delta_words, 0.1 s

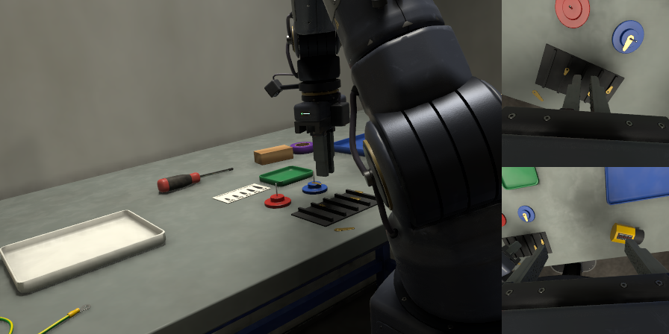R 257 55 949, 0 100 0, 84 0 54, 110. L 107 220 782, 0 100 1, 57 0 82, 12. Camera 288, -3 25 97, 99 11 0

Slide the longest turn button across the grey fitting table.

R tipaway 0 L left 2 down 4 near 50 ccw 14 close 11
